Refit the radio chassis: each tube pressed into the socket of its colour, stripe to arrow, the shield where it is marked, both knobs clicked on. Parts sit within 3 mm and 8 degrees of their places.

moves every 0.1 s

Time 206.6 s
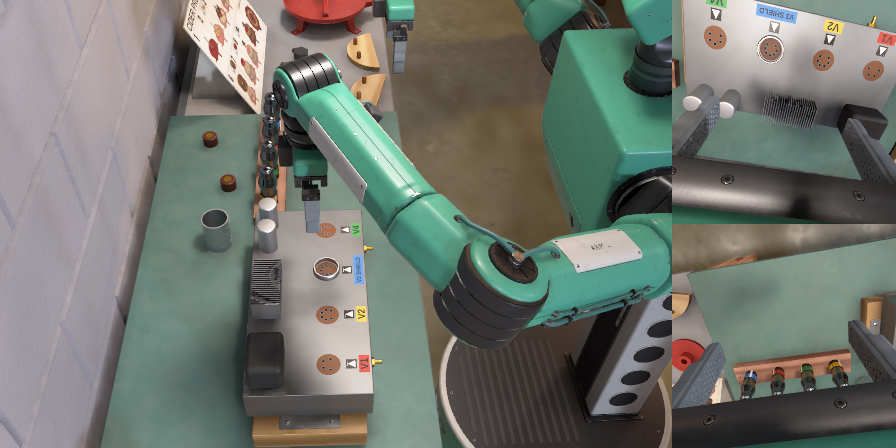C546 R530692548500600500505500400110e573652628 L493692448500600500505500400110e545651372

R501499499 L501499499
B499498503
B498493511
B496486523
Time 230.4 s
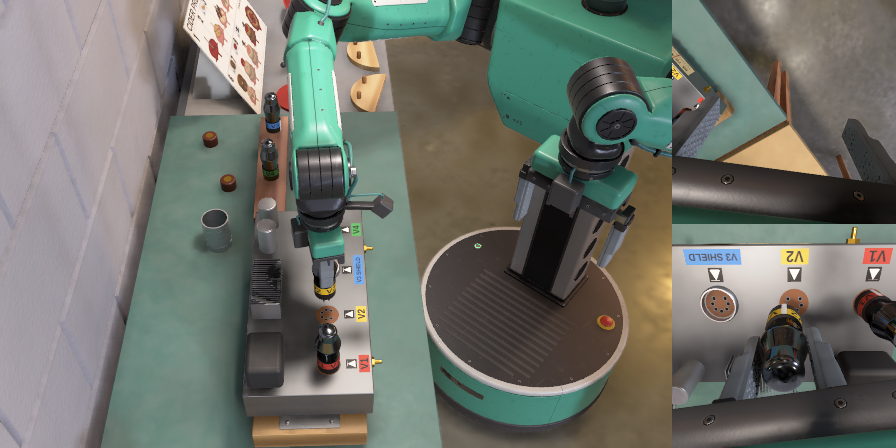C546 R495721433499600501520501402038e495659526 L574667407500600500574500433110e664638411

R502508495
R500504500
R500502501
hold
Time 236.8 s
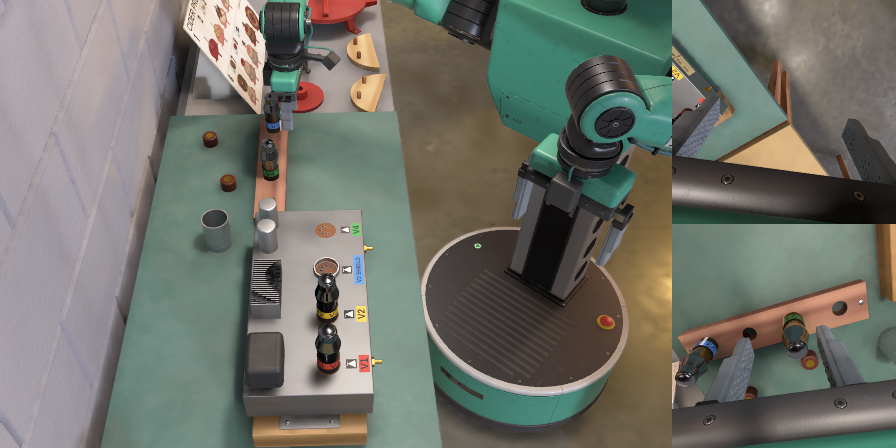C546 R478726541500600500491500400056e489680636 L574667407500600500574500433110e664638411

R487507552501504500500
R487508552500504500500
R487508551500503501500
R487509549501503501500e529529527
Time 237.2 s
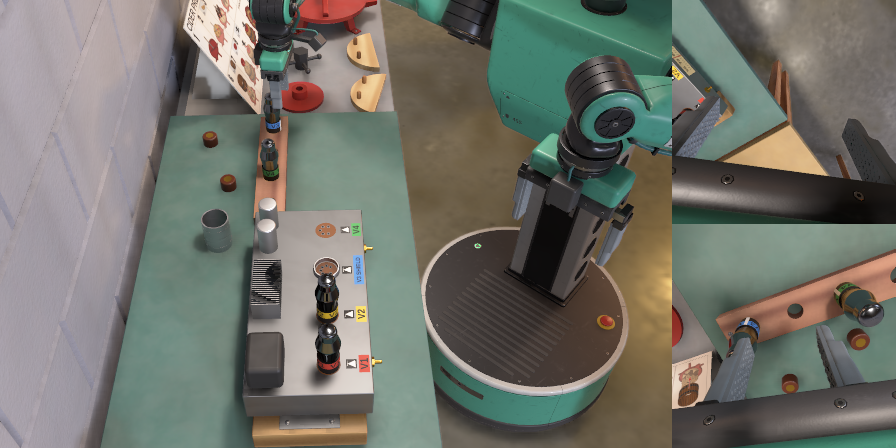C546 R471731566501600500485500401056e502694652 L574667407500600500574500433110e663639411

R489511542501502500500e525524521
R492512532e519519514
R496511519
R499509508
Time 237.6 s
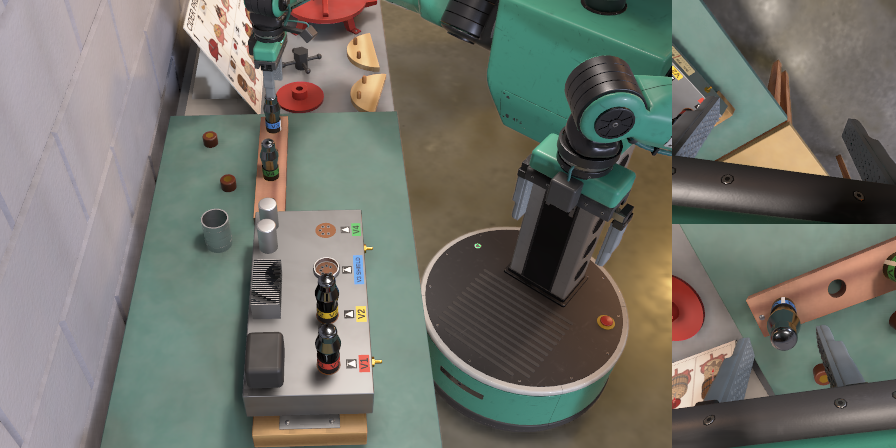C546 R467736580501600500483500401056e511703659 L574667407500600500574500433110e663639411

R501505502
hold
hold
hold
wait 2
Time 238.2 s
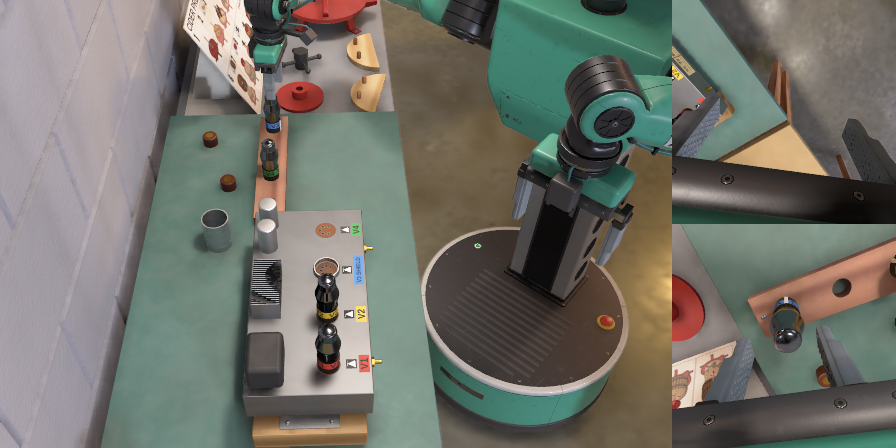C546 R467738581501600500483501401056e511703659 L574667407500600500574500433110e663639411

R502499498
hold
hold
hold
R500503501
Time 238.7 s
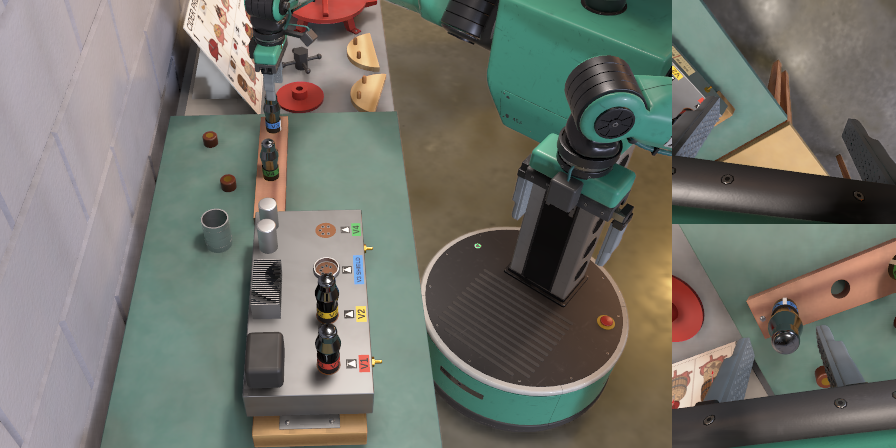C546 R467738580501600500483501401056e511703659 L574667407500600500574500433110e663639411

R498509501
R495519501500499500500
R494527501500498500500
R497528500e501500501
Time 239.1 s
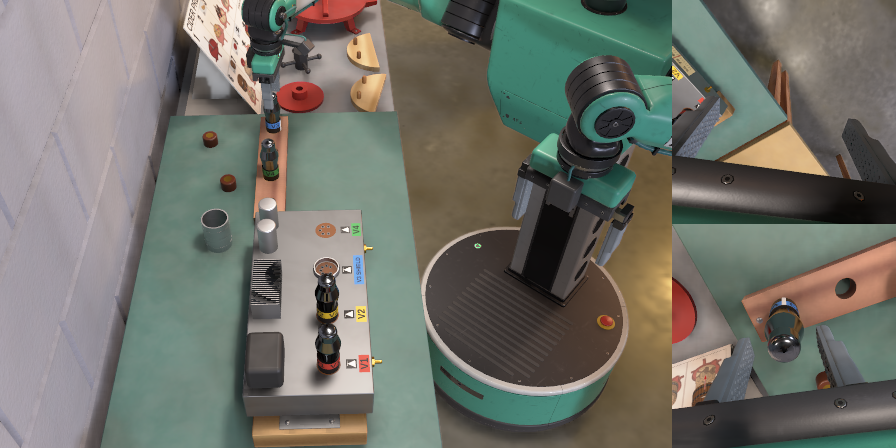C546 R465746580501600500485501401056e512702659 L574667407500600500574500433110e663639411

R500524500500499501500e501502500
R501516500
R501509501
R501503500
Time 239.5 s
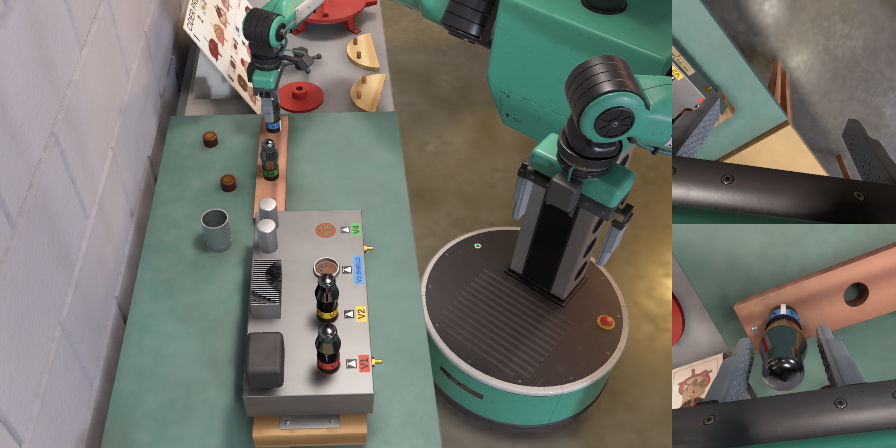C546 R465754581501600501486501401056e512703660 L574667407500600500574500433110e663638411

hold
hold
R501499500500500500460
R501499500500500500460
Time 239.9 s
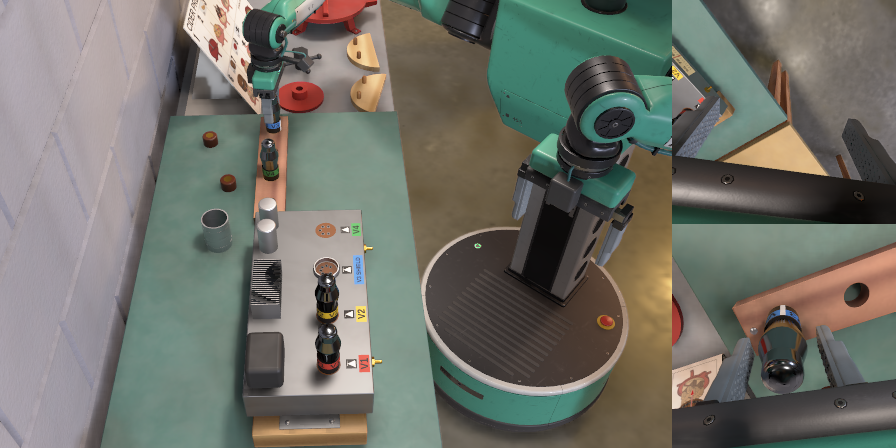C546 R465754580501600500486501401055e512703660 L574667407500600500574500433110e663638411

R502499500500500500460
R502499500500500500461
hold
hold
R501494501
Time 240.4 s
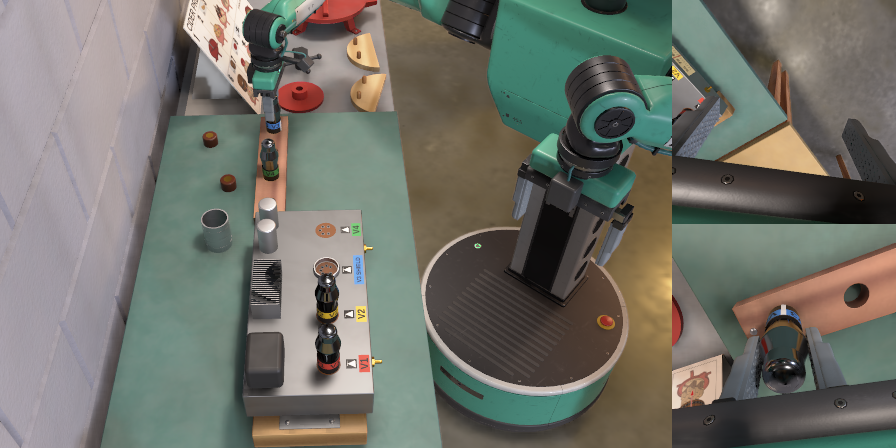C546 R465754580501600500486501401038e512702660 L574667407500600500574500433110e663638411

R501486500
R502474498
R503464495500499500500e491497493
R505457487500498500500e485493489
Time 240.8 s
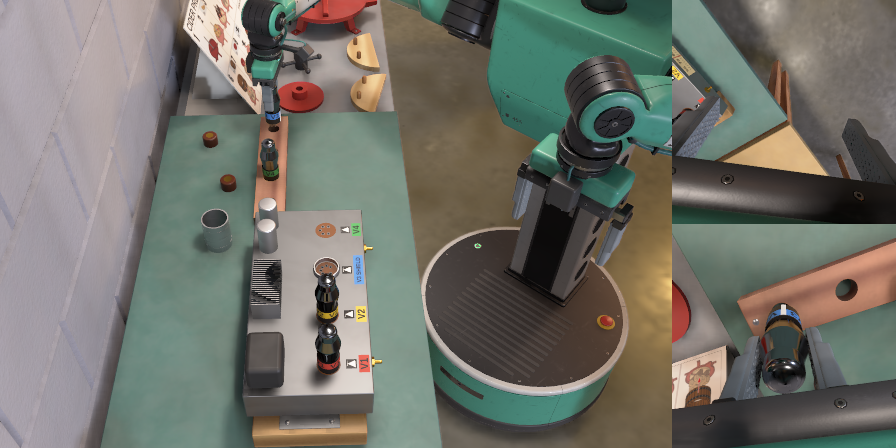C546 R465747580501600500486501401038e511702659 L574667407500600500574500433110e663638411

R507455478500498500500
R510459467500497500500
R512466459500496500500
R514475454500495500500
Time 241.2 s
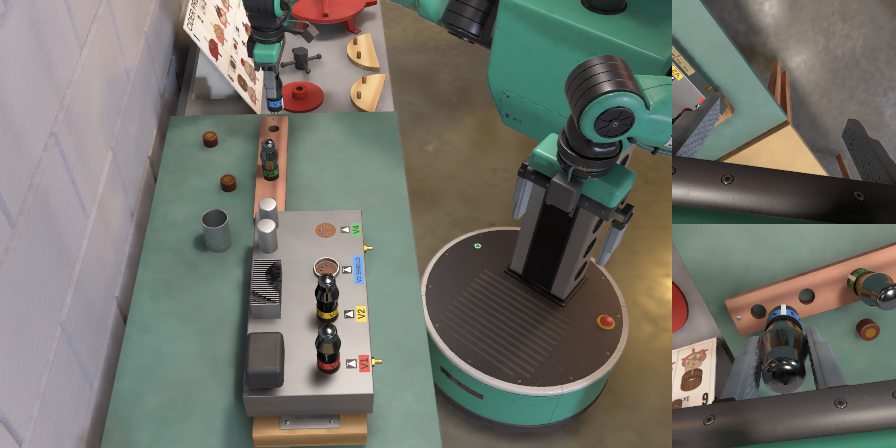C546 R468728567501600501490501400038e501693651 L574667407500600500574500433110e663638411

R515481451500495500500
R516486448500495500500
R515490448500496500500
R515493448499496500500e477466457
